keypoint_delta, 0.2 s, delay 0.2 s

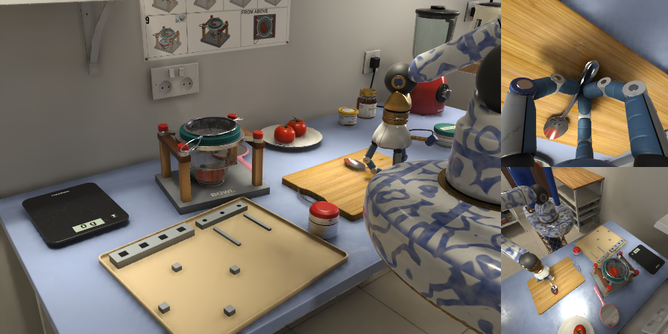R 349 499 1038, 0 100 0, -80 0 -60, 5, tips 0 -15 132, 5 5 132, -8 5 130. Base. Camera 526, 1 42 91, 100 -1 0

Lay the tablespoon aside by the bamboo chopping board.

R500506500496500497505500503t500503498i497496497m501499500 B500500500
